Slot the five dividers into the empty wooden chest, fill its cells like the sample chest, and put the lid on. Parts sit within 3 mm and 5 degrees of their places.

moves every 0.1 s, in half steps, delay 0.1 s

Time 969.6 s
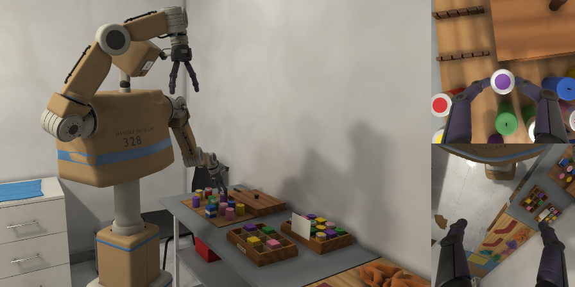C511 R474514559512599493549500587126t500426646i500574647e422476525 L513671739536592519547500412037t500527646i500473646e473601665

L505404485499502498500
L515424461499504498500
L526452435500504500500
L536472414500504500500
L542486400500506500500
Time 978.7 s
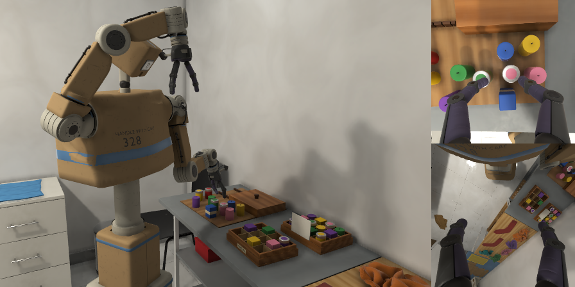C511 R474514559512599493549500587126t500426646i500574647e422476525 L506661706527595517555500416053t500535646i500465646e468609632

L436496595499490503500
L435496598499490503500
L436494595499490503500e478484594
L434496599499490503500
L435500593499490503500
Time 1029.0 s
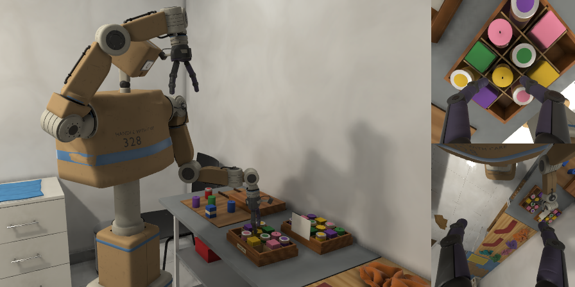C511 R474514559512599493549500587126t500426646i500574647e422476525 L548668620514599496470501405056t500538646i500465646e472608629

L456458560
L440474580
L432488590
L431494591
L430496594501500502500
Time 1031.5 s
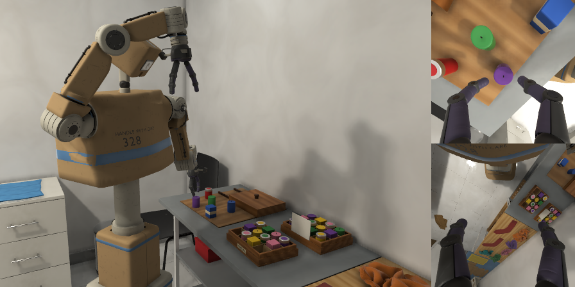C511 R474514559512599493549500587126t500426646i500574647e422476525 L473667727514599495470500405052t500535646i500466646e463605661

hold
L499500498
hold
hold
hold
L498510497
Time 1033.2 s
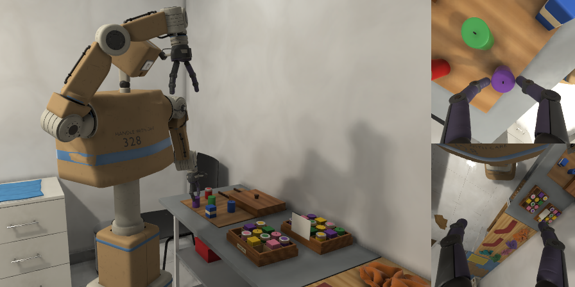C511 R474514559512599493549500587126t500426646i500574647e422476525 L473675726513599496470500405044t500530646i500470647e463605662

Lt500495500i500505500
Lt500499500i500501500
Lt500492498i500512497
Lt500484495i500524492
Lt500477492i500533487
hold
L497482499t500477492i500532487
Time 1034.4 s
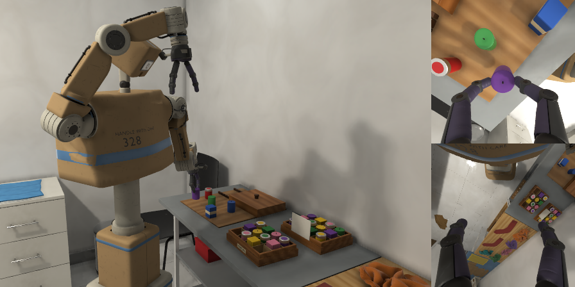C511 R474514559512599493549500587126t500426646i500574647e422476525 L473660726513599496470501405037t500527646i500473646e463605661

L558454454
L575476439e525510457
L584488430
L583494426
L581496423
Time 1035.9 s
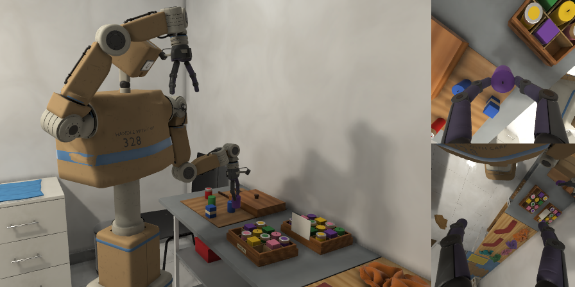C511 R474514559512599493549500587126t500426646i500574647e422476525 L528652667513599496470500405037t500527646i500473646e465610634

L545496398
L541496399
L539498395
L534498396
L532496393
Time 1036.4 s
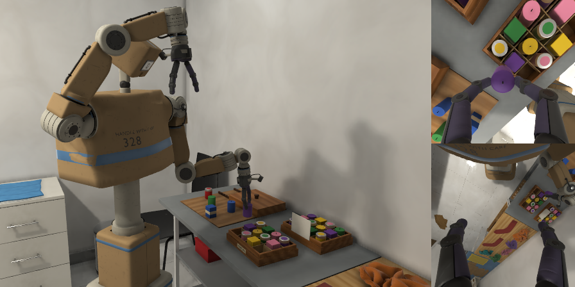C511 R474514559512599493549500587126t500426646i500574647e422476525 L540652640513599496470501405037t500527646i500473646e466610633

L528496390
L524496391
L520496393
L515496392
L513500389
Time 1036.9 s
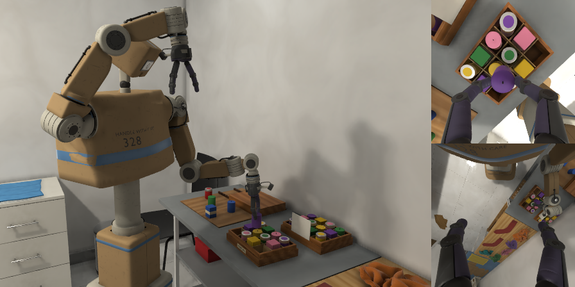C511 R474514559512599493549500587126t500426646i500574647e422476525 L547652612513599497470501405037t500527646i500473646e474608631

L510504388
L505510403
L501518430
L500522460
L499518484
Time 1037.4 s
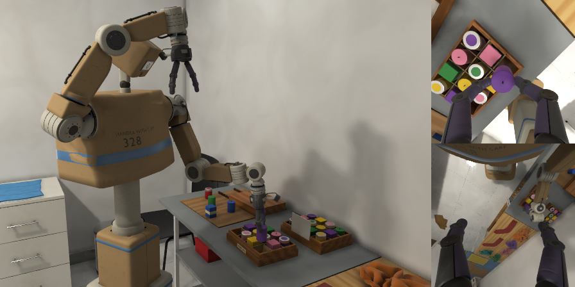C511 R474514559512599493549500587126t500426646i500574647e422476525 L549655588513599497470501405037t500527646i500473646e481604622

L497512495
hold
L497500499
hold
hold
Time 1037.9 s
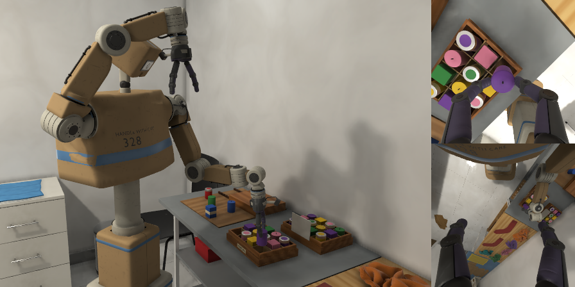C511 R474514559512599493549500587126t500426646i500574647e422476525 L549658587513599496470500405037t500527646i500473646e481604621

hold
L496508501
L496522501
L497540499
L499552498
L497554499
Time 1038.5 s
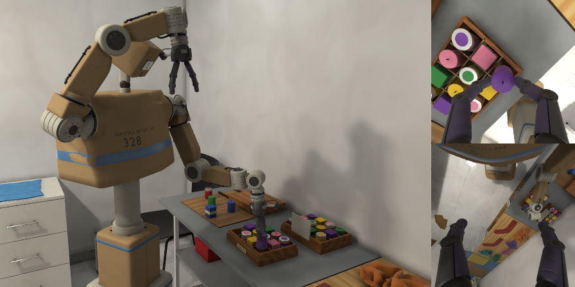C511 R474514559512599493549500587126t500426646i500574647e422476525 L549664587513599496470500405037t500527646i500473646e481604620

L496546501
L496530501
L497514499
hold
L497498499
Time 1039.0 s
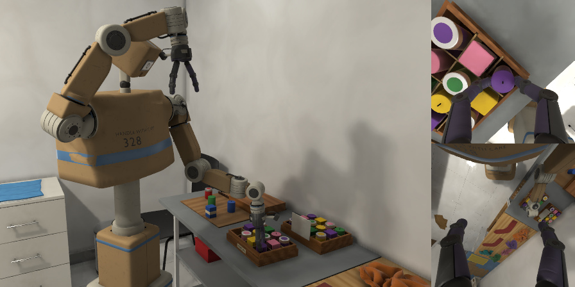C511 R474514559512599493549500587126t500426646i500574647e422476525 L549674587513599496470500405037t500527646i500473646e481604619

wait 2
Lt500488497i500517495
Lt500501500i500501500
Lt500502500i500498500
Lt500504500i500496500
Lt500506500i500494500
Lt500506500i500494500
Lt500504500i500497500
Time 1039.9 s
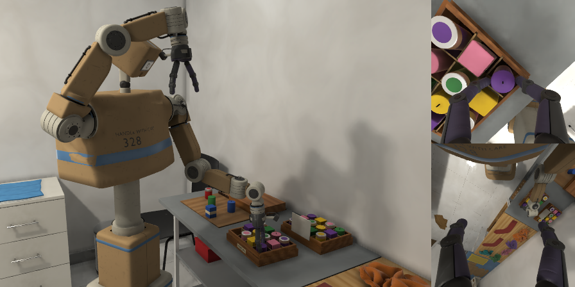C511 R474514559512599493549500587126t500426646i500574647e422476525 L549675587513599496470500405047t500532646i500468646e481604619

hold
L497492499t500503500
L497482499t500503500
L497470499
L497462499t500500501
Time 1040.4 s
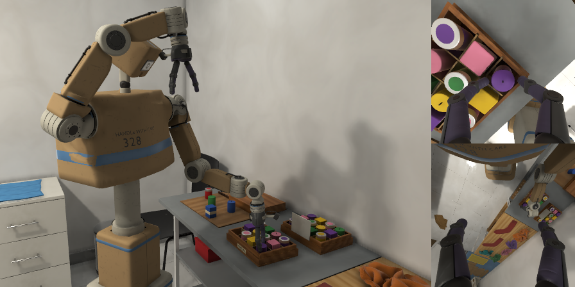C511 R474514559512599493549500587126t500426646i500574647e422476525 L549673587513599496470500405052t500535646i500466646e481604619

L492454513t500499500
L482450538
L472458566
L466474590
L459488601
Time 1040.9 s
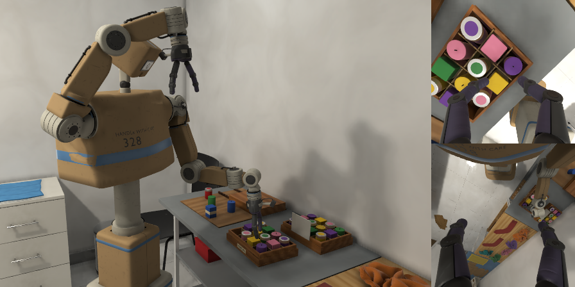C511 R474514559512599493549500587126t500426646i500574647e422476525 L546662596514599495470500405052t500535646i500466646e476607625

L458496607
L458498604
L457498605
L457498605
L457498605e463502488
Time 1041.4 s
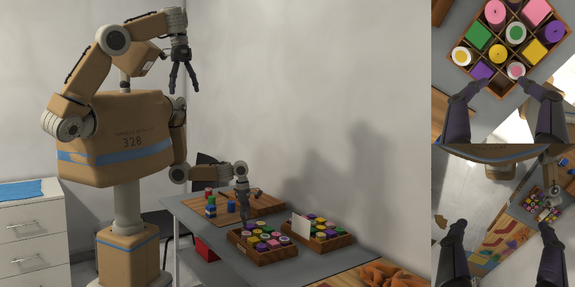C511 R474514559512599493549500587126t500426646i500574647e422476525 L535662624514599495470499405052t500534646i500466646e461610632

L458498604
L458498604
L460498606
L458496607
L458496607
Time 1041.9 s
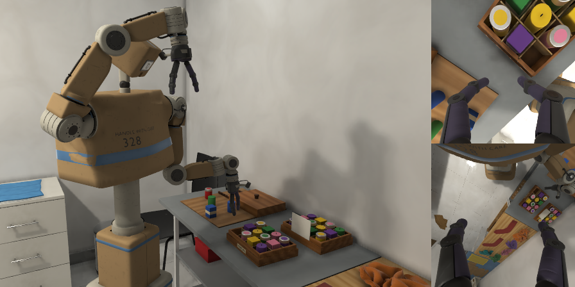C511 R474514559512599493549500587126t500426646i500574647e422476525 L525662652514599495470499405052t500534646i500466646e455610627

L458496607
L460498606
L458498607
L459496609
L460496606
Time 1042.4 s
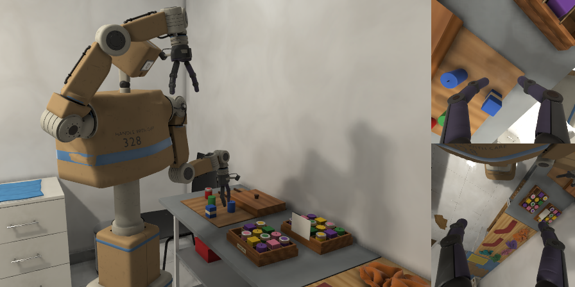C511 R474514559512599493549500587126t500426646i500574647e422476525 L514662679514599495470499405052t500534646i500466646e463610628

L461496607
L460496606
L458496607
L457496605
L458498604
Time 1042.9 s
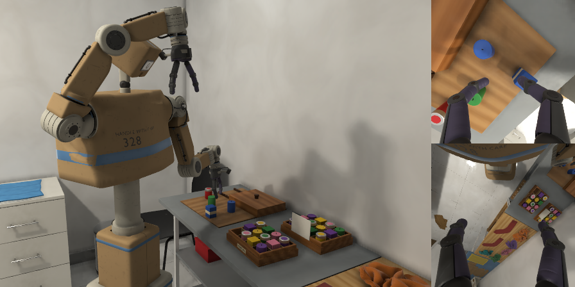C511 R474514559512599493549500587126t500426646i500574647e422476525 L504662707514599495470499405052t500534646i500466646e470608645

L458504604
L465512585
L474524558
L484526530
L492520510
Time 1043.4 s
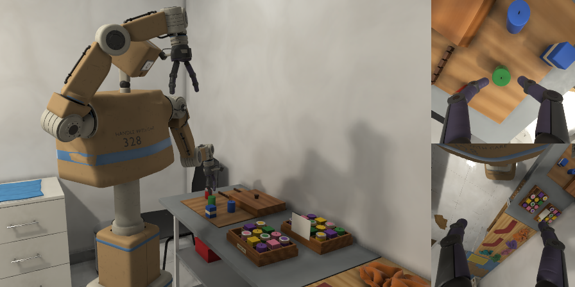C511 R474514559512599493549500587126t500426646i500574647e422476525 L496666729514599495470499405052t500534646i500466646e471602665

L497510502
hold
L498498497
hold
hold
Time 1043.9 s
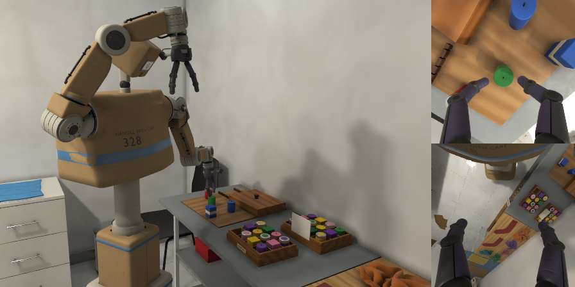C511 R474514559512599493549500587126t500426646i500574647e422476525 L496669730513599496470500405052t500535646i500466646e470601667

hold
L497510499
L496524498
L496526498
L496522498
hold
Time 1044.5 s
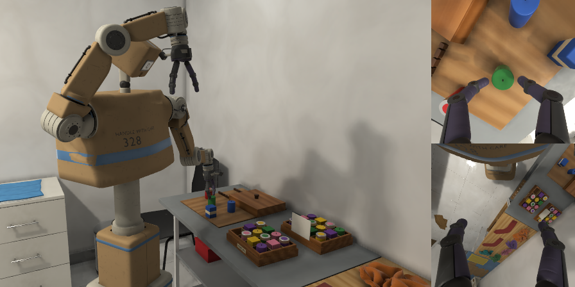C511 R474514559512599493549500587126t500426646i500574647e422476525 L495673729513599496470500405052t500535646i500466646e470601668

hold
hold
hold
L497498499t500495500i500505500
hold
hold
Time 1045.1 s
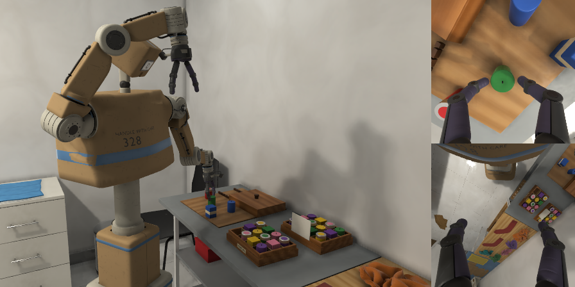C511 R474514559512599493549500587126t500426646i500574647e422476525 L495675729513599496470500405052t500534646i500466646e469600668

Lt500495500i500505500
Lt500495500i500505500
Lt500498500i500500501
Lt500493498i500512497
Lt500485495i500524492
Lt500478492i500533486
Li500532487
L499482498t500478492i500532487
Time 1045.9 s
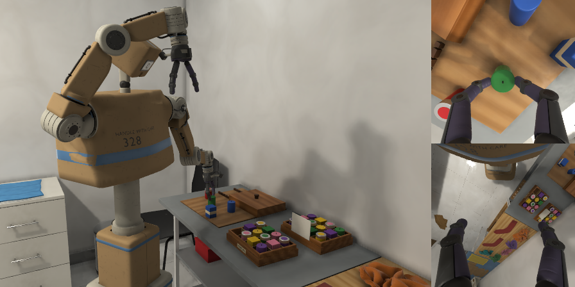C511 R474514559512599493549500587126t500426646i500574647e422476525 L495675729513599496470500405037t500527646i500473646e469600668

L499460498
L499432498
L497408499
L502406484
L510424460
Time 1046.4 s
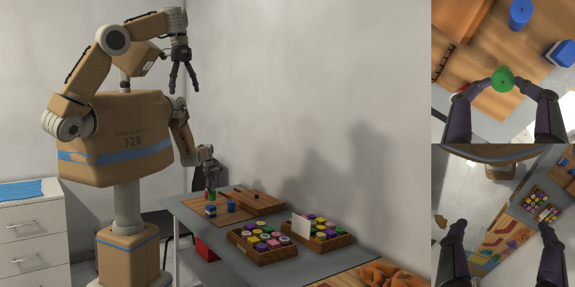C511 R474514559512599493549500587126t500426646i500574647e422476525 L496663730513599496470500405037t500527645i500473646e470601666

L519450430
L528470407
L533486390
L533494387
L533498387e493514416
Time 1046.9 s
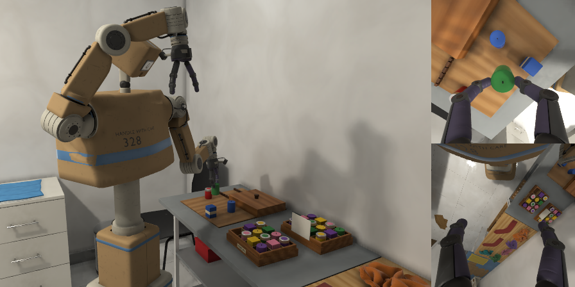C511 R474514559512599493549500587126t500426646i500574647e422476525 L501651711513599497470501405037t500527645i500473646e471607650

L534498389
L534498389
L533498390
L533498387
L533498387
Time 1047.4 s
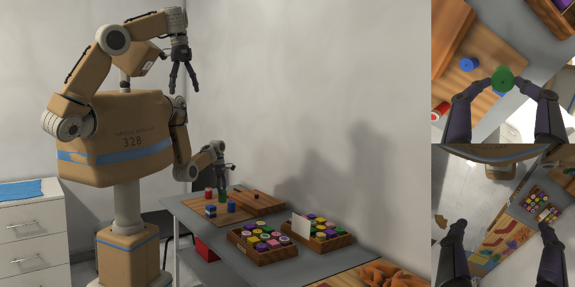C511 R474514559512599493549500587126t500426646i500574647e422476525 L511651683513599497470501405037t500527645i500473646e466610630

L533498387
L534498389
L534498391
L534498389
L534500389
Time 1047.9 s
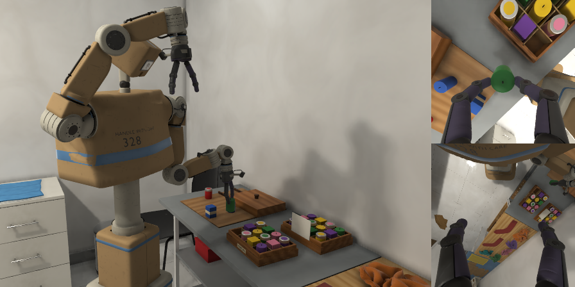C511 R474514559512599493549500587126t500426646i500574647e422476525 L520651654513599497470501405037t500527645i500473646e455610623

L534504389
L530512404
L519520430
L510524460
L502520484
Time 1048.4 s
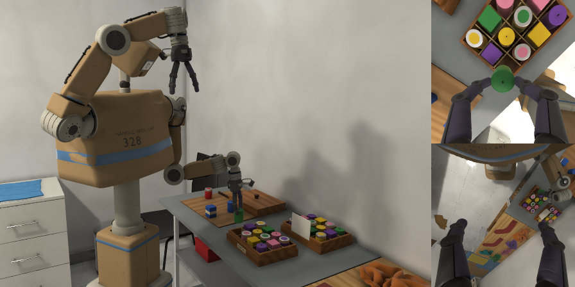C511 R474514559512599493549500587126t500426646i500574647e422476525 L528653630513599497470501405037t500527645i500473646e454610627

L498514497
L497506499
L497502499
hold
hold
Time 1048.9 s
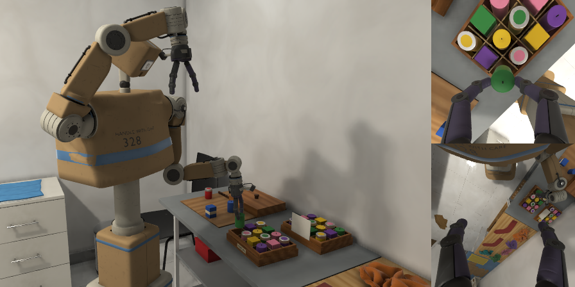C511 R474514559512599493549500587126t500426646i500574647e422476525 L529658626513599496470500405037t500527645i500473646e454610628

hold
L496508501
L494522499
L496542498
L497556499
L498556501
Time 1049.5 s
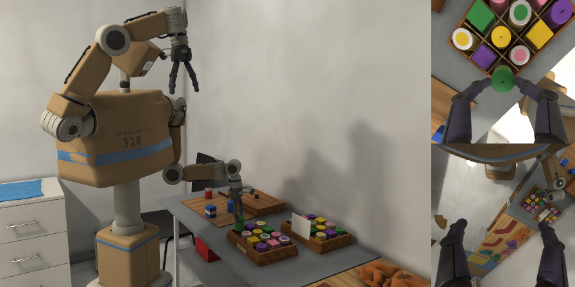C511 R474514559512599493549500587126t500426646i500574647e422476525 L528663626513599496470500405037t500527645i500473646e453610630

L497548499
L497530499499500498500
L497514499
L497504499
hold
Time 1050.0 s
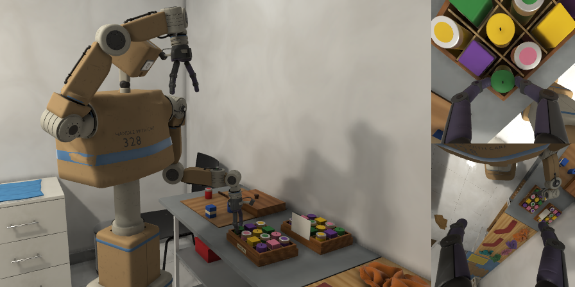C511 R474514559512599493549500587126t500426646i500574647e422476525 L528674626513599496470500405037t500527645i500473646e453611633

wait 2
Lt500489497i500517495
Lt500499500i500501500
Lt500502500i500498500
Lt500504500i500496500
Lt500506500i500495500
Lt500506500i500495500
Lt500504500i500497500
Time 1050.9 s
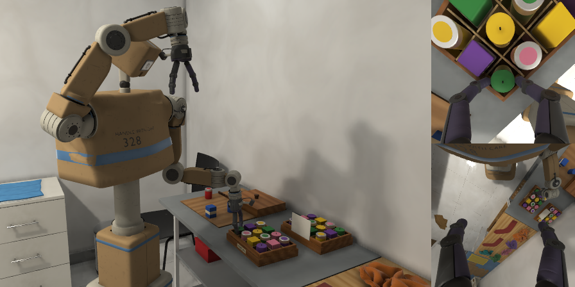C511 R474514559512599493549500587126t500426646i500574647e422476525 L528675626513599495470500405045t500531646i500469646e453611633

hold
L496492498
L496482498
L497472499
L497462499
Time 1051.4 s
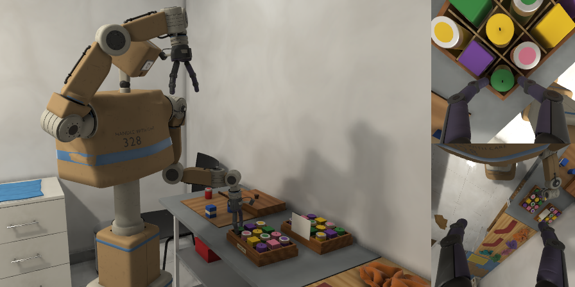C511 R474514559512599493549500587126t500426646i500574647e422476525 L528673626513599495470500405052t500535646i500466646e453611632

L498452501499494498500
L499442503498484494500
L499432510498474489500
L500428519497470485500e486500493
L505432533499468484500e491500494
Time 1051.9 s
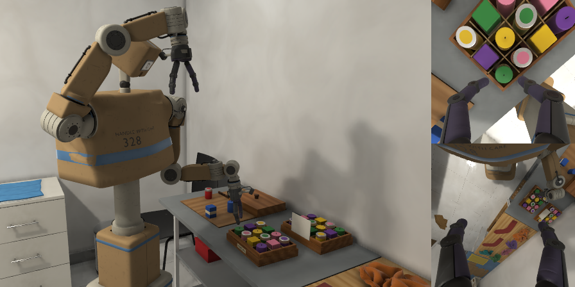C511 R474514559512599493549500587126t500426646i500574647e422476525 L529661627518598496480500402052t500535646i500466646e450610630

L512442547499468484500e498500501
L515456559500468486500e501500512
L518472567502468484500e500500519
L518484574503466483500
L519492576503466483500
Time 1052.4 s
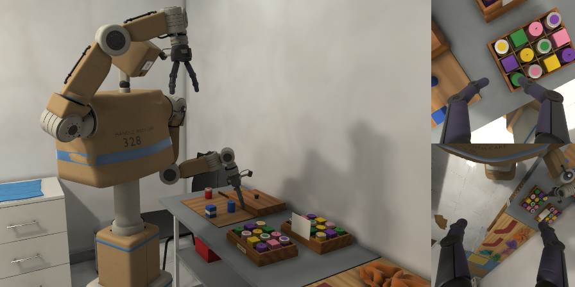C511 R474514559512599493549500587126t500426646i500574647e422476525 L533648640532595502509500400052t500535646i500466646e449610630

L519496576505468485500
L519498576506468484500
L520498573506468484500
L519498576506466484500
L517498566507470486500
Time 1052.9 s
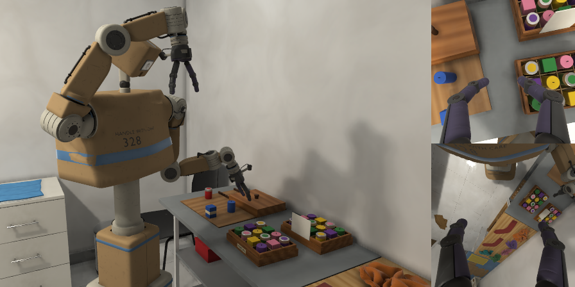C511 R474514559512599493549500587126t500426646i500574647e422476525 L539647661542589517537500407052t500535646i500466646e448610641

L513496552508478490500
L507496532506486494500
hold
hold
hold
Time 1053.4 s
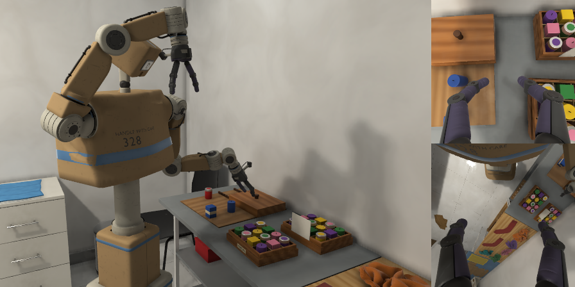C511 R474514559512599493549500587126t500426646i500574647e422476525 L542647673545585529554500416052t500535646i500466646e449607655

L497496499
hold
hold
R494502499e507510500 L497502499
R494516499e509524499 L497514499e506524480
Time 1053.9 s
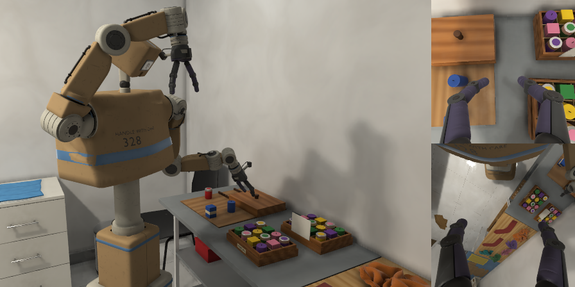C511 R474514559512599493549500587126t500426646i500574647e422476525 L542647673545585529553500415052t500535646i500466646e449607655

R496534498e507538500 L499530498e508542468
R496548498e504544502 L498544497e510552465
R496550498e502544503 L497548499500500500500e511550469
R494548499e501544502 L496548501e511550469
R496538501e503544501 L496538501e513548477
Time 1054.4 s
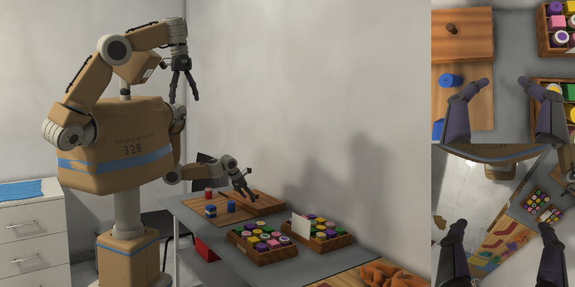C511 R474523559512599493549500587126t500426646i500574647e422484525 L542656672545585528553500415052t500535646i500466646e450617647

R494524499e504544499 L497522499e518542491
Le517524496
hold
hold
L496500498
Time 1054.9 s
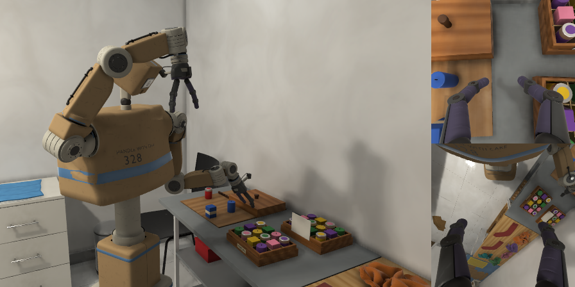C511 R474529559512599493549500587126t500426646i500574647e423492525 L542662673545585528553500415052t500535646i500466646e453625644

hold
L499494506t500495500i500505500
L503482519
L510474541
L520476571t500496499i500507499
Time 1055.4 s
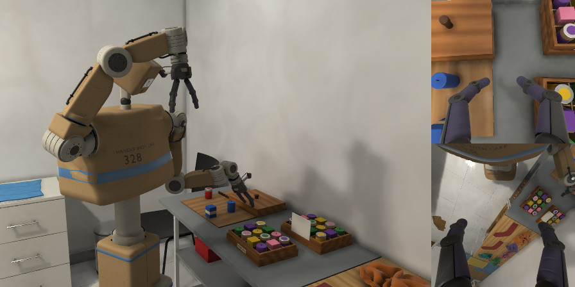C511 R474529559512599493549500587126t500426646i500574647e423491525 L543661674545585528553500415046t500531646i500469646e454625644

L523486590500498500500t500499500i500501500
L526494601
L524500602
L525500603
L524498602
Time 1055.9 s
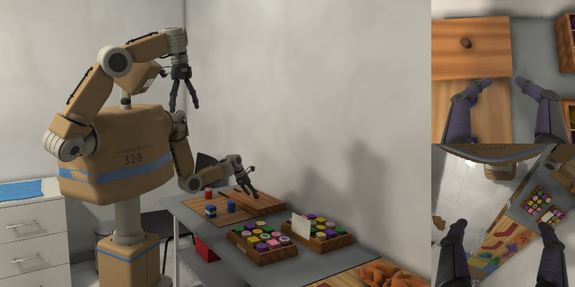C511 R474529559512599493549500587126t500426646i500574647e423491525 L549659697544585528554499416041t500529646i500472646e473623638

L525498603
L526500601502498499500
L526506601
L523512593
L514522565
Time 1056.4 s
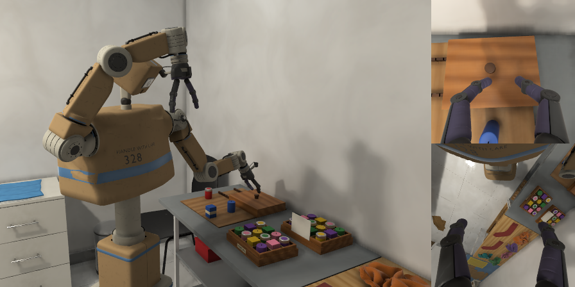C511 R474529559512599493549500587126t500426646i500574647e422491524 L557661723544585528554499416041t500529646i500472646e490614652

L505526537
L500520514
L497510502
hold
hold
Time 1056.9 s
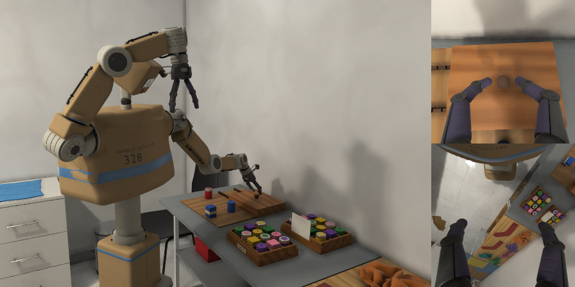C511 R474529559512599493549500587126t500426646i500574647e422491524 L559667732545585528554500416041t500529646i500472646e493608660

hold
L497516499
L496534498
L496536498
L496526498
